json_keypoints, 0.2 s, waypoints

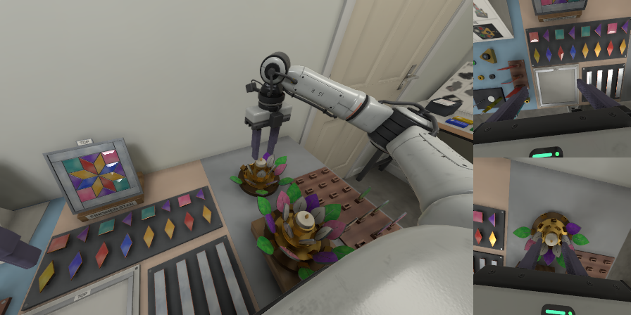R 481 -304 134, 0 1 -100, 1 -100 -1, 51. L 350 270 219, 0 0 -100, 0 -100 0, 128. Base. Camera 146 -37 479, 67 -34 -66, -44 -90 0
{"right": {"points": [480.6, -305.0, 253.8, 480.2, -268.6, 134.1, 480.8, -339.7, 133.6]}, "left": {"points": [350.1, 269.7, 338.9, 350.2, 195.8, 218.8, 350.1, 343.8, 218.9]}, "base": [0.0, 0.0, 0.000]}

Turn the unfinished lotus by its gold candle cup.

{"right": {"points": [481.6, -303.3, 243.4, 481.7, -268.4, 123.2, 483.0, -339.6, 123.6]}, "left": {"points": [350.2, 269.6, 338.9, 350.3, 195.5, 218.9, 350.1, 343.5, 218.8]}}
